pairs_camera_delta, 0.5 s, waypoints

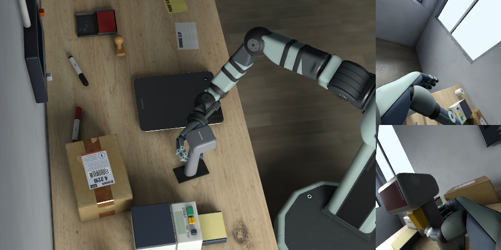R 18 95 1899, 28 89 -35, -92 15 -36, 29, tips 13 18 104, 18 60 105, 3 59 105, -11 59 102. L 464 183 1488, -96 -12 24, 16 -98 12, 81, tips 13 10 103, 18 -89 104, 3 -89 105, -11 -90 102. Camera 2644, 6 -54 -84

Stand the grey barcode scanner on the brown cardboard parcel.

R: position x=-16 y=-44 z=-78 rotation rx=-0.3 ry=+2.5 rz=+3.6 grip=-15 thumb thumb_x=+2 thumb_y=+22 thumb_z=-6 index index_x=-1 index_y=-11 index_z=-3 middle middle_x=+0 middle_y=-8 middle_z=-2 ring ring_x=+0 ring_y=-4 ring_z=-1 | L: position x=+0 y=+0 z=+0 rotation rx=+0.0 ry=-0.1 rz=+0.1
